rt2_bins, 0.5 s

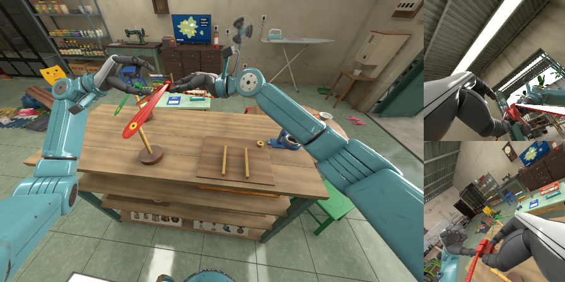R 551 188 310, -40 90 -16, 91 38 -14, 9, tips 15 29 124, 16 61 125, 7 45 62. L 541 256 333, 20 -92 -34, -26 28 -92, 33, tips 15 -14 124, 15 -80 126, 6 -44 74. Base. Head 9 44. Camera 164 13 488, 71 11 -70, 15 -99 0

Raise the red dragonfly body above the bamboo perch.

0 128 128 128 128 128 128 255 128 128 128 128 128 128 128 128 128 134 95 117 108 122 131 183 128 125 128 128 131 128 128 129 128 128 128 128 128 128
